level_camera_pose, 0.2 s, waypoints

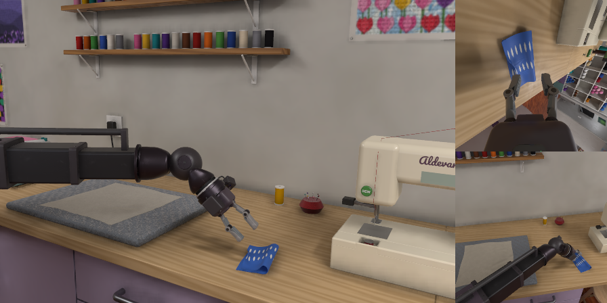R 46 340 839, 69 70 -19, 66 -71 -24, 34. Camera 1264, 0 20 98, 100 -2 0
R511585460569570481566429476034

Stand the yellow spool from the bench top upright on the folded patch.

R511578460568570481566429476034
